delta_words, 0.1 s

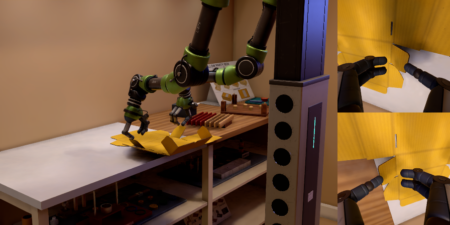R 43 503 2046, -25 96 -13, -65 -26 -71, 34, tips 0 -30 131, 12 21 130, -12 21 131. L -145 503 1851, 12 96 25, -69 26 -68, 33, tips 0 29 132, 12 -21 131, -12 -21 131. Base. Camera 563, 0 21 98, 100 1 0

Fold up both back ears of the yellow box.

R left 25 up 12 near 27 tipnear 8 ccw 1 tipleft 8 close 13t500514496i500500500m500500500 L right 26 up 12 away 26 tipaway 9 cw 1 tipright 8 close 13t500486495i500500500m500500500 B500500500
